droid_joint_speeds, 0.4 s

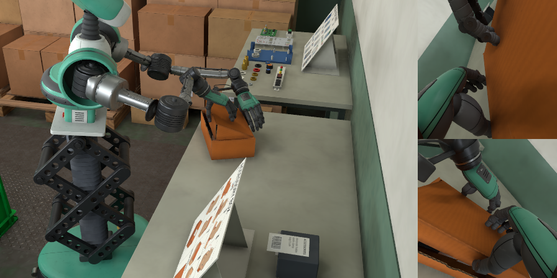R joints 82 33 -87 112 35 -82 82, 511 -31 128, 9 0 -100, 100 -1 9, 69, tips 15 5 125, 21 88 126, 4 90 125, -12 89 121, -27 90 109. L joints 62 12 -44 51 85 -60 -78, 646 6 66, 27 -21 -94, -6 97 -24, 78, tips 15 0 124, 21 -93 126, 4 -94 125, -12 -94 122, -27 -95 107. Torso joints 248. Base. Camera 201 -1703 993, 14 86 -49, 99 -15 2

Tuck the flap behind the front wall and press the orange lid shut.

[0.00, 0.00, 0.00, -0.01, 0.02, 0.01, -0.02, 0.45, 0.000, 0.000, 0.000, 0.000, 0.000, 0.000, -0.002, -0.003, -0.001, 0.000, 0.000, 0.000, 0.000, 0.000, 0.000, 0.00, 0.00, 0.00, 0.00, 0.00, 0.00, 0.00, 0.19, 0.000, 0.000, 0.000, 0.000, 0.000, 0.000, 0.000, 0.000, 0.000, 0.000, 0.000, 0.000, 0.000, 0.000, 0.000, 0.000, 0.000, 0.000, 0.000]
